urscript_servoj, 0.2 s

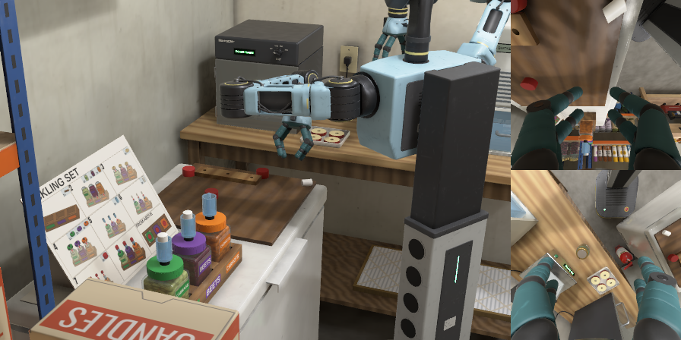R joints -8 133 37 119 -41 88 136, 348 -219 358, 0 0 -100, 0 100 0, 112, tips 19 -66 131, 19 66 131, -19 66 131, -19 -66 131. L joints 84 45 -92 124 -83 116 -64, 306 213 144, -30 42 -86, -82 -57 0, 36, tips 19 26 131, 19 -26 131, -19 -26 131, -19 26 131. Torso joints 736. Base. Camera -1202 1355 905, 76 -51 -40, -56 -83 0
servoj([-0.1346, 2.3227, 0.6523, 2.0754, -0.7182, 1.5340, 2.3704]) # right
rq_move(0) # right
set_thumb([0.019, -0.066, 0.131]) # right
set_index([0.019, 0.066, 0.131]) # right
set_middle([-0.019, 0.066, 0.131]) # right
set_ring([-0.019, -0.066, 0.131]) # right
servoj([1.4702, 0.7938, -1.6041, 2.1594, -1.4551, 2.0162, -1.1130]) # left
rq_move(173) # left
set_thumb([0.019, 0.026, 0.131]) # left
set_index([0.019, -0.026, 0.131]) # left
set_middle([-0.019, -0.026, 0.131]) # left
set_ring([-0.019, 0.026, 0.131]) # left
set_torso([0.736])
set_base([0.000, 0.000, 0.0000])

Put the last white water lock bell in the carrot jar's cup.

servoj([-0.1328, 2.3210, 0.6528, 2.0740, -0.7161, 1.5367, 2.3693]) # right
servoj([1.5576, 0.5293, -1.7899, 2.0939, -1.5168, 2.0223, -1.2747]) # left
set_thumb([0.019, 0.026, 0.132]) # left
set_torso([0.735])
set_base([0.000, 0.000, -0.0001])
